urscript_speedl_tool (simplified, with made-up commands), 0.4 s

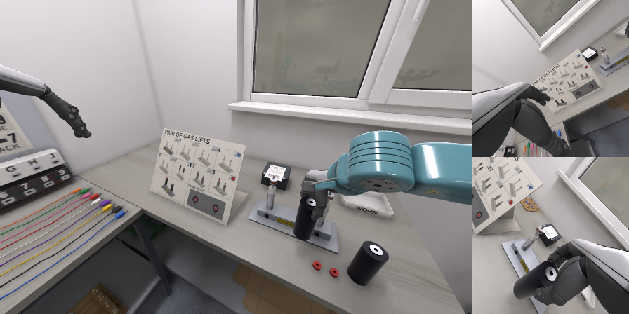R 195 308 295, 0 100 0, 10 0 99, 43, tips 15 16 124, 24 74 125, 7 73 125. L -305 102 229, 0 100 0, -21 0 -98, 96, tips 15 12 123, 21 -106 124, 4 -106 125. Base. Head 12 29. Camera 500, 0 48 88, 100 0 0

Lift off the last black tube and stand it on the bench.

right: speedl(in_tool([0.000, 0.000, 0.144, 0.00, 0.00, 0.00]), a=5)
right: rq_move(182)
right: set_thumb([0.000, 0.000, 0.000])
right: set_index([0.000, 0.000, 0.000])
right: set_middle([0.000, 0.000, 0.000])
left: speedl(in_tool([0.000, 0.000, 0.000, 0.00, 0.00, 0.00]), a=5)
left: rq_move(0)
left: set_thumb([0.000, 0.000, 0.000])
left: set_index([0.000, 0.000, 0.000])
left: set_middle([0.000, 0.000, 0.000])
set_base([0.000, 0.000, 0.000])
set_head([0.00, 0.00])
